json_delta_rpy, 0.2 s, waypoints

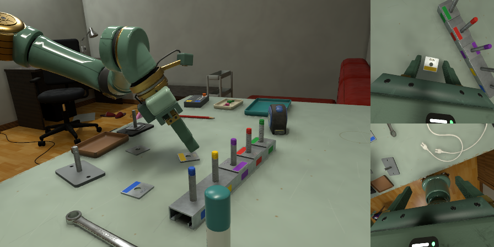R 474 -35 209, 0 0 -100, 0 -100 0, 110. L 653 342 40, 32 38 -87, 75 -66 -1, 54. Camera 977 -63 241, -60 74 -31, 79 62 -6

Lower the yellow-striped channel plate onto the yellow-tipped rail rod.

{"right": {"position": {"x": 0.1, "y": 0.0, "z": 0.0}}, "left": {"position": {"x": 0.1, "y": -1.3, "z": -17.8}}}
